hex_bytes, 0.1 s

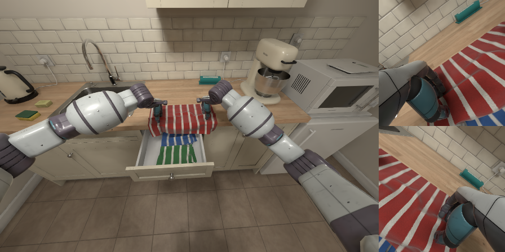R 106 517 627, 0 100 0, -12 0 99, 35, tips 21 29 153, 30 85 154, 6 84 154. L -191 517 599, 0 100 0, 3 0 -100, 35, tips 21 -28 153, 30 -84 155, 6 -82 154. Base. Head -5 45. Camera 1448, 0 71 71, 100 0 0

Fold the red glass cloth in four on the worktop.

800800800800800800C2D8008008008007E78008007EF800800800800800800800C727F77E8801800813800800816801800800800800800
